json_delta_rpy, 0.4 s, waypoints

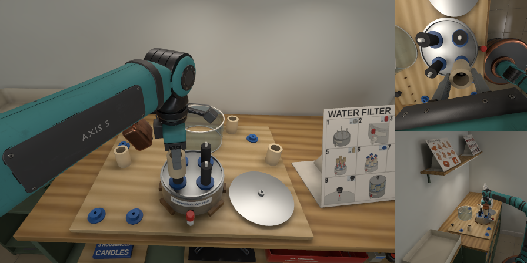R 450 -363 196, -1 0 -100, -100 8 1, 46. Camera 65 -326 573, 77 -19 -61, -23 -97 1

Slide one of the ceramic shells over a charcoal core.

{"arm": {"position": {"x": 0.1, "y": -0.2, "z": -32.5}, "rotation": {"roll": 0.0, "pitch": -0.4, "yaw": 0.0}, "grip": 0.55}}
